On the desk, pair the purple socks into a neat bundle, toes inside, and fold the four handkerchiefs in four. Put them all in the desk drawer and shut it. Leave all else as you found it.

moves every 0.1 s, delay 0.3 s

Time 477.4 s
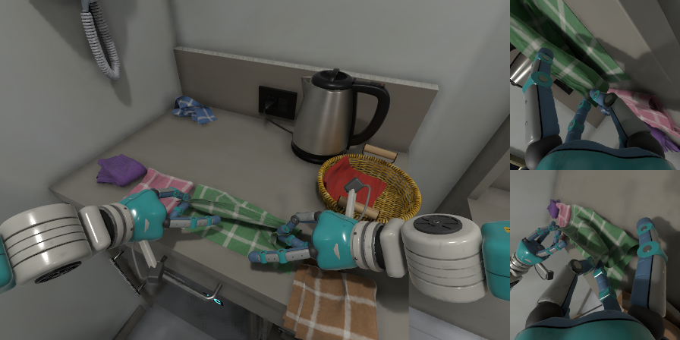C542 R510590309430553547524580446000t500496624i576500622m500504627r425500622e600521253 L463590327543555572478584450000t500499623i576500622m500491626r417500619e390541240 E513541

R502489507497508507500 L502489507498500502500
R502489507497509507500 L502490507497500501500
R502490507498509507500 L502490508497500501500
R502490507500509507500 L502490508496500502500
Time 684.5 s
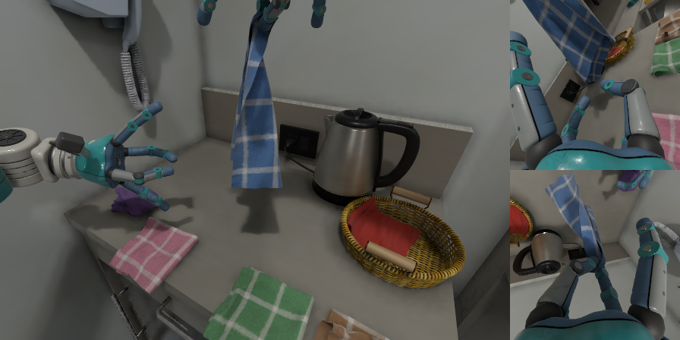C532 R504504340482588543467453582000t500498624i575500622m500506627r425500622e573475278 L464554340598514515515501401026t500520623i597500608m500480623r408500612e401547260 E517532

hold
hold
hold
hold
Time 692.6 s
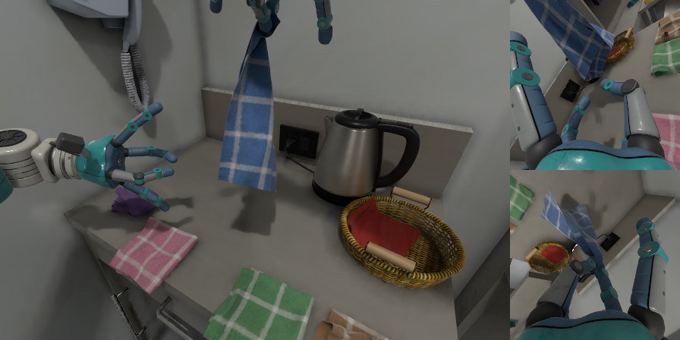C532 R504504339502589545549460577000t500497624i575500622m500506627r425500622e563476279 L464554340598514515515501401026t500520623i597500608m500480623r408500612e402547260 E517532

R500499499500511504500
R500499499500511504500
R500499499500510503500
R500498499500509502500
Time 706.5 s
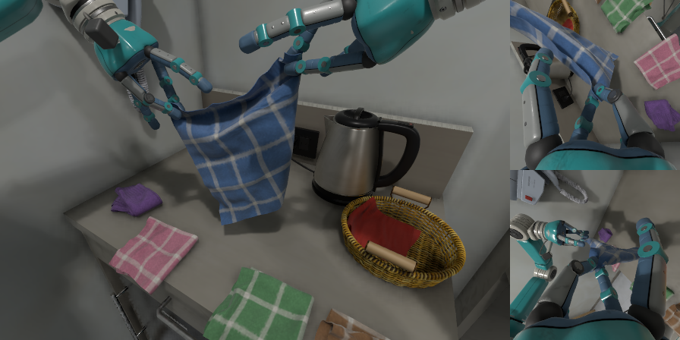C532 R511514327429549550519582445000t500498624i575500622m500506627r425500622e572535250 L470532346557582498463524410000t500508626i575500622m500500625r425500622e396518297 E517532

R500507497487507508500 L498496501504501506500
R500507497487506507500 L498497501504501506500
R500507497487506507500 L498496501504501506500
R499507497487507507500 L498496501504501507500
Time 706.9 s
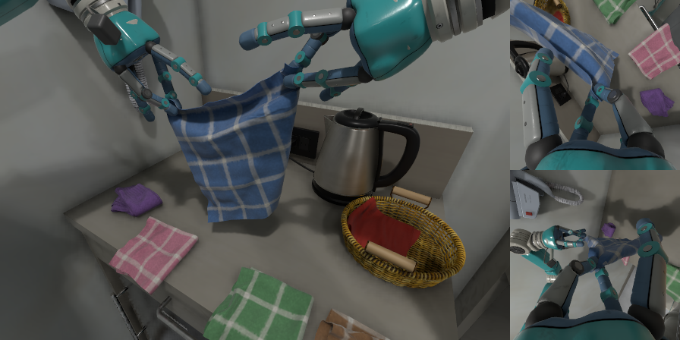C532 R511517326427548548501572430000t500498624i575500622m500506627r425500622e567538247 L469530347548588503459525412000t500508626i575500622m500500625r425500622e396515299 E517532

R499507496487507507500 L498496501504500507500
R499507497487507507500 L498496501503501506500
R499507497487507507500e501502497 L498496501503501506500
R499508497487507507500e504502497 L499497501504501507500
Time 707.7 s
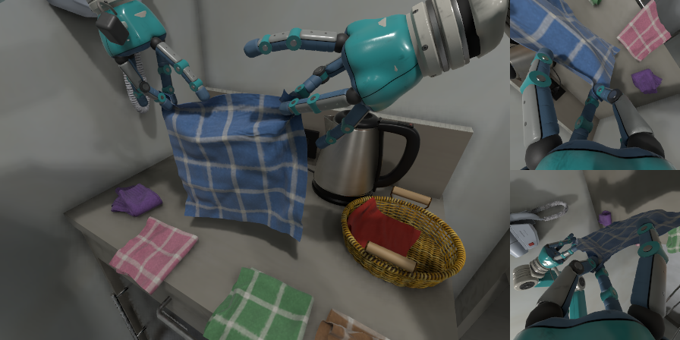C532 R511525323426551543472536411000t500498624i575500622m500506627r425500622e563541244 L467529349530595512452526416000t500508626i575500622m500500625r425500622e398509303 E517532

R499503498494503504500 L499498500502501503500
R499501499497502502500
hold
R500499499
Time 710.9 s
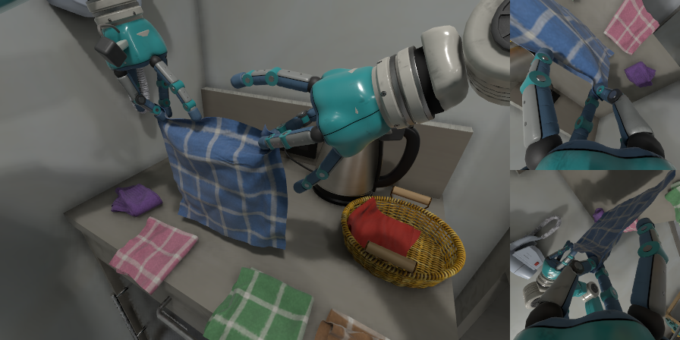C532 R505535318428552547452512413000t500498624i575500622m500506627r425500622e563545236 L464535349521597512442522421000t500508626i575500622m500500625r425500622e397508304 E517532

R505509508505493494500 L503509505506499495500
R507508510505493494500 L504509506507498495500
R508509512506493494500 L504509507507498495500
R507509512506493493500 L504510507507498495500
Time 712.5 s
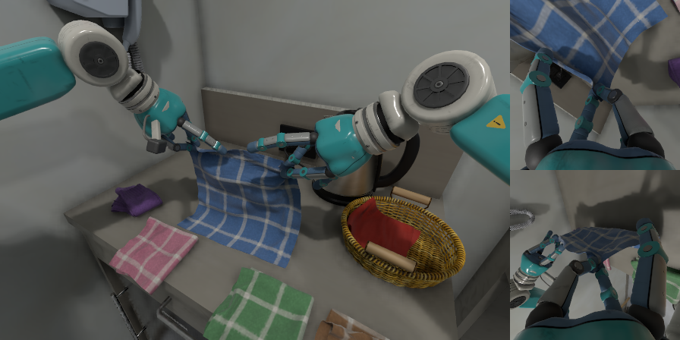C532 R514555335435565540493547412000t500498624i575500622m500506627r425500622e577536248 L471555363540579546458561433000t500508627i575500622m500500625r425500622e395525291 E517532

hold
hold
hold
hold
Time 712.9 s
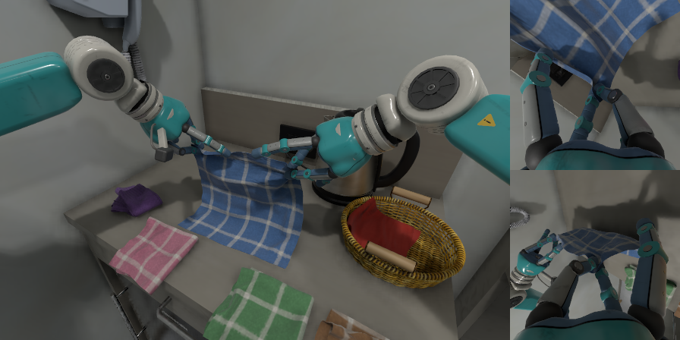C532 R515557337437566540498550413000t500498624i575500622m500506627r425500622e577534250 L472557364542576549460564434000t500508626i575500622m500500625r425500622e396527290 E517532

hold
hold
hold
R500499499
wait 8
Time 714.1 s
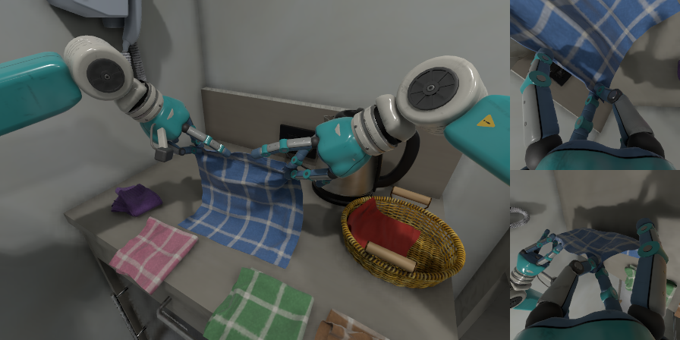C532 R515557337437567540498550413000t500498624i575500622m500505627r425500622e577534250 L472557364542576549460564434000t500508626i575500622m500500625r425500622e396527290 E517532

hold
hold
hold
hold
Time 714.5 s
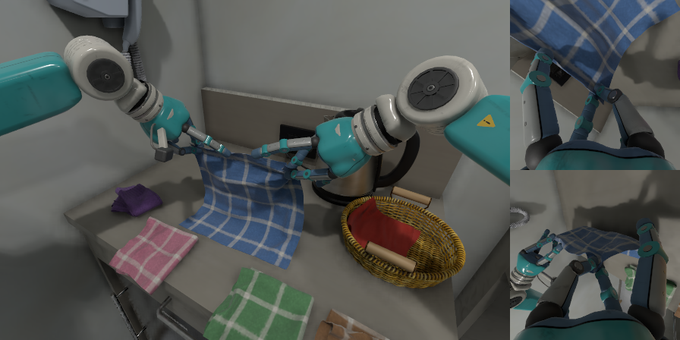C532 R515557337437567540498550413000t500498624i575500622m500505627r425500622e577534250 L472557364542576549460564434000t500508626i575500622m500500625r425500622e396527290 E517532

hold
hold
hold
hold
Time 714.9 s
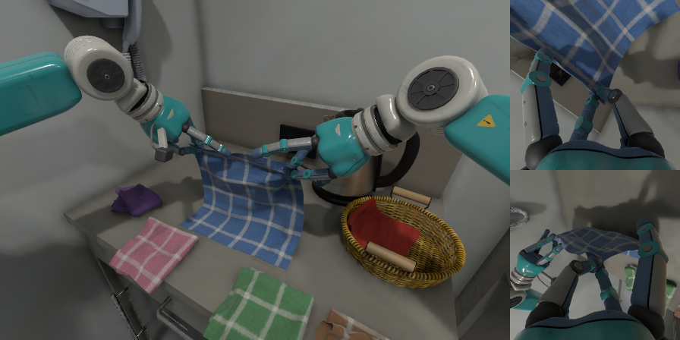C532 R515557337437567540498550413000t500498624i575500622m500505627r425500622e577534250 L472557364542576549460564434000t500508626i575500622m500500625r425500622e396527290 E517532

hold
hold
hold
hold
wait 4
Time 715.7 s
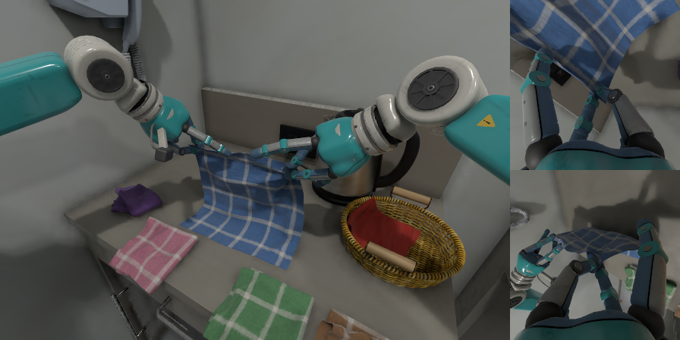C532 R515557337437567540498550413000t500498624i575500622m500505627r425500622e577534250 L472557364542576549460564434000t500508626i575500622m500500625r425500622e396527290 E517532

hold
hold
hold
hold
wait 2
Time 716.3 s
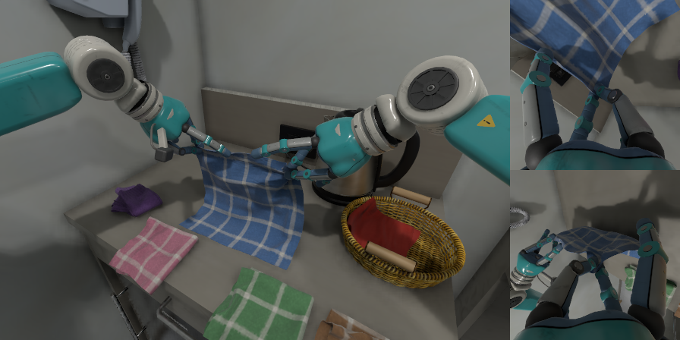C532 R515557337437567540498550413000t500498624i575500622m500505627r425500622e577534250 L472557364542576549460564434000t500508626i575500622m500500625r425500622e396527290 E517532

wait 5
R501501501502499499500 L501502501502500499500
R502503504503498498500 L502505502503499498500
R504506506504497497500 L502509503503498498500
R505508508505496496500 L503511505504497498500
R506510509506496496500 L504513505505497497500
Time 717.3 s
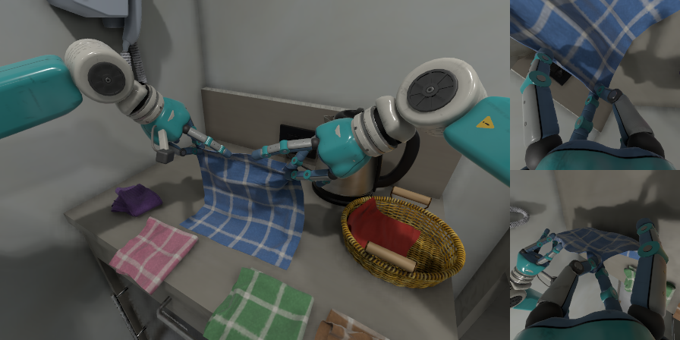C532 R516558338437566540499551414000t500498624i575500622m500505627r425500622e577534250 L472558365542575551461566435000t500508626i575500622m500500625r425500622e397528289 E517532

R506510510507496496500 L504513506505497497500
R505511510507496495500 L505513506505497497500
R505512510507496495500 L505514507505498497500
R505512509507497495500 L505515508505499498500
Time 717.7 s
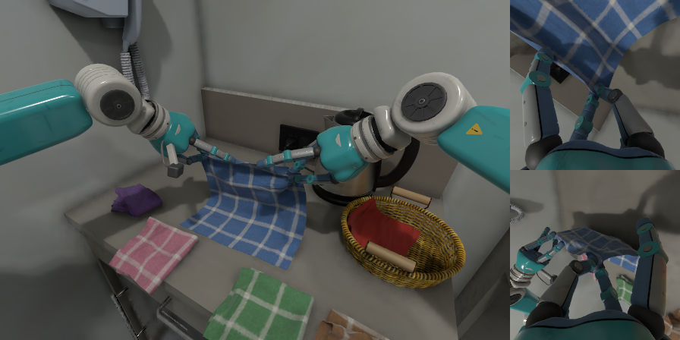C532 R518562342438567542507558419000t500498624i575500622m500506627r425500622e578533252 L474563368543570557466571438000t500508626i575500622m500500625r425500622e399532286 E517532

R505513509507498495500 L506515510505499498500
R506514510507499495500 L506515510505500498500
R506515511508499495500 L505514510504500498500
R505514510508499494500 L504512508504500497500
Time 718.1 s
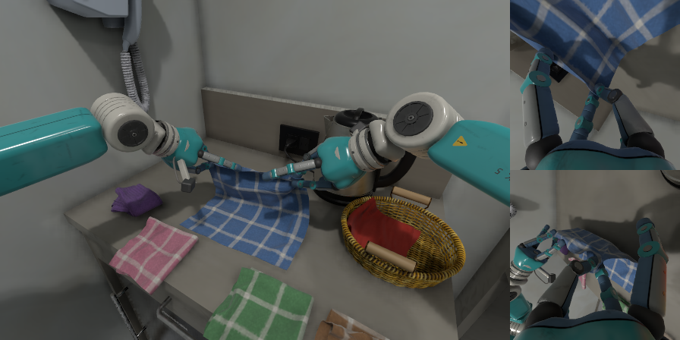C532 R520568346441566546516565426000t500498624i575500622m500506627r425500622e577531253 L476570372544564563470576443000t500508626i575500622m500500625r425500622e403536284 E517532

R503513507508499494500 L502510505504500498500
R501510502506499496500 L499507498503500499500
R499507497504500497500 L496504492
R496505491503500498500e498511490 L493502486
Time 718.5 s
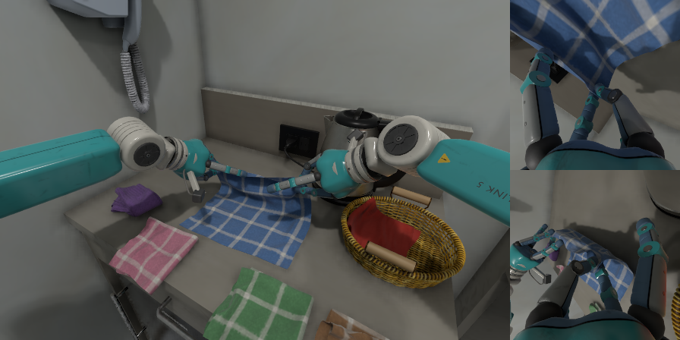C532 R523575351445565552523572434000t500498624i575500622m500505627r425500622e575530255 L478577376546558567473581448000t500508626i575500622m500500625r425500622e408538284 E517532

R493504485 L490502482
R491503481500500499500 L491502481
R491503482500500498500 L492503482
R492505483 L492505483499500500500
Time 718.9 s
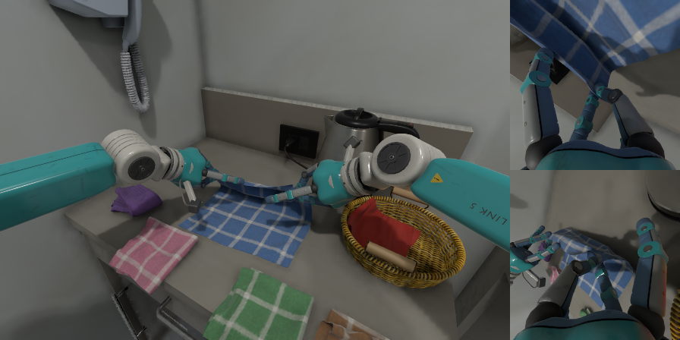C532 R522579349447564556526575439000t500498624i575500622m500505627r425500622e574533253 L476579372546557568474582449000t500508626i575500622m500500625r425500622e407540280 E517532

R492505484 L492505485
R492505485500499499500 L492505485
R492506485 L492505485499500501500
R492506484 L492505485
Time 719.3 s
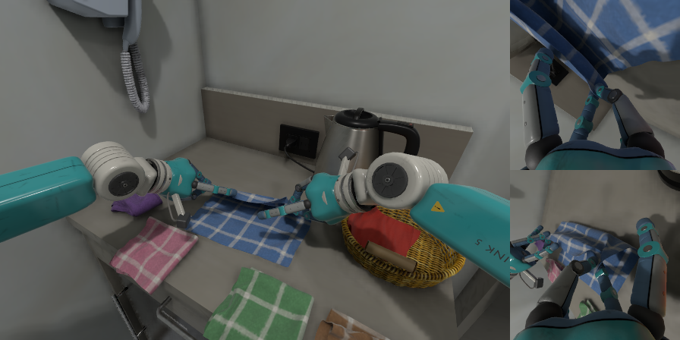C532 R518581342448565556528574439000t500498624i575500622m500506627r425500622e574538246 L473581365546557567474582448000t500508626i575500622m500500625r425500622e402542274 E517532

R493506485499500499500 L493505486499500501500
R493506486 L493506486498500501500
R493505488 L494506488
R495505490 L496504491499500500500
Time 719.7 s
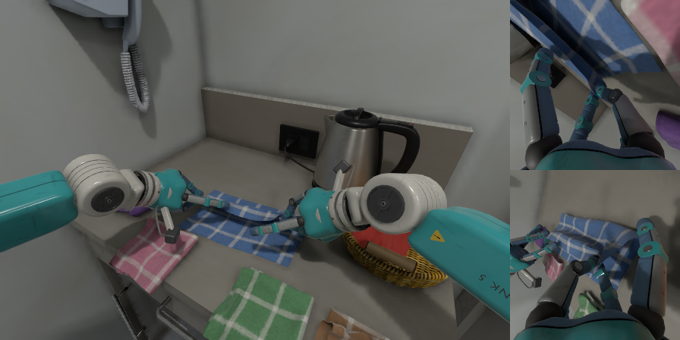C532 R515584335449566555529574439000t500498624i575500622m500506627r425500622e574542241 L469584358546559567473581447000t500508626i575500622m500500625r425500622e399543268 E517532

R497503493499500500500 L497502493
L498500496
R499499499
hold
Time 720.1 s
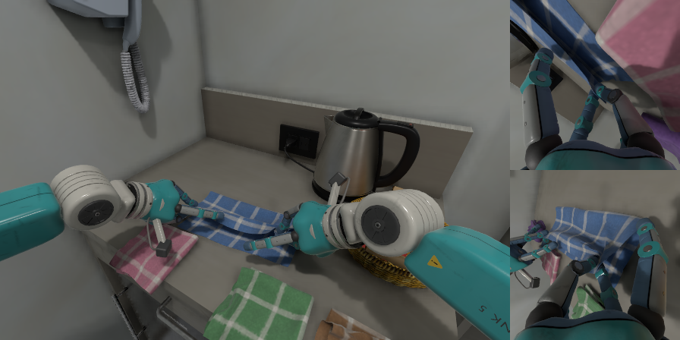C532 R512587331449567555529573438000t500498624i575500622m500506627r425500622e573544237 L467587354545561565472579446000t500508626i575500622m500500625r425500622e396544264 E517532

hold
hold
hold
hold
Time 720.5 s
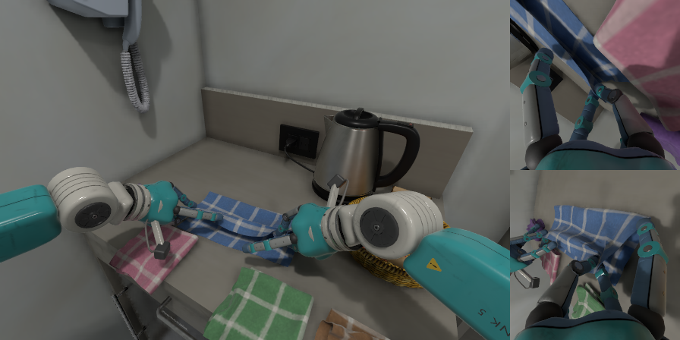C532 R512587330449567554529572438000t500498624i575500622m500506627r425500622e572545237 L467587353545561565472579446000t500508626i575500622m500500625r425500622e396544263 E517532

hold
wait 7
L500499499
hold
hold
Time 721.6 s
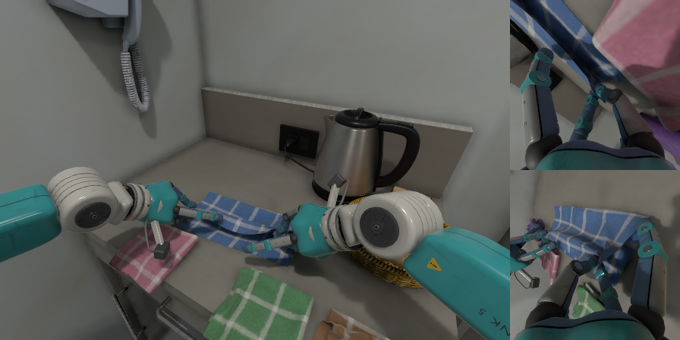C532 R512587330449567554529572438000t500498624i575500622m500506627r425500622e572545237 L467587353545561565472579446000t500508626i575500622m500500625r425500622e396544263 E517532

R500499499 L500499499499500500500
R500500498 L499500497498500501500
L498500496498500501500
R499500498501500499500 L498500496497500501500
R499501498 L498500496497500502500
R499501498 L498500496498500502500
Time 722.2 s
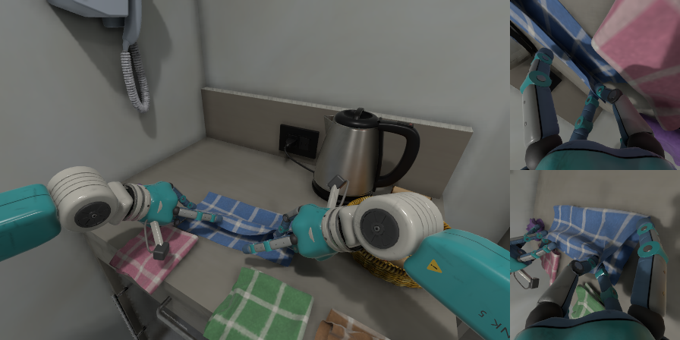C532 R512588330449567554529572438000t500498624i575500622m500506627r425500622e572545237 L466588352545562564472578444000t500508626i575500622m500500625r425500622e396544263 E517532

R500500498 L498501496498500501500
R500500498 L499500497498500501500
hold
L500499499
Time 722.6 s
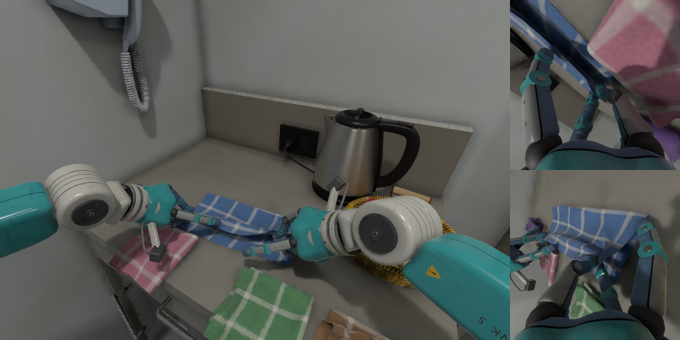C532 R512589329450567555530573438000t500498624i575500622m500506627r425500622e572545236 L465589351543566562470575441000t500508626i575500622m500500625r425500622e395543264 E517532

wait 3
Rt500515490i502500499m500472482r498500499 Lt500480487i502500499m500522486r498500499
Rt500504495i510500495m500486490r490500495 Lt500490493i509500495m500508494r490500494
Rt500490500i512500494m500503495r487500493 Lt500503496i517500490m500491498r483500490
Rt500488499i515500491m500513498r484500490 Lt500508498m500486499r486500492
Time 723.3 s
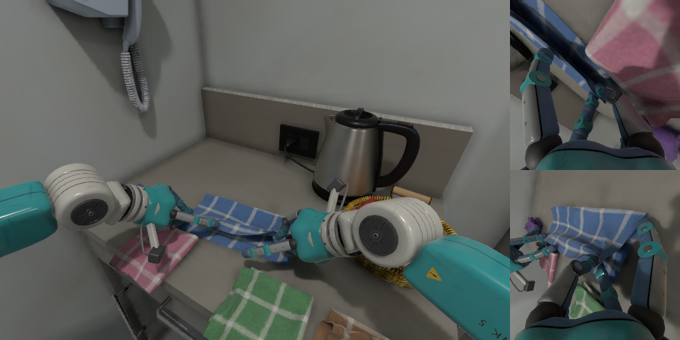C532 R512589329450567555530573438000t500498624i575500622m500506627r425500622e572545236 L465589350543567561469574440000t500508626i575500622m500500625r425500622e394543264 E517532

Rt500487501i510500493m500511496r487500491 Lt500507498i511500493m500481498r489500492
Li507500494m500487498r493500494
Rt500498500i504500497m500503499r495500496 Lm500494499r496500497
Ri503500497 Li502500498r498500498
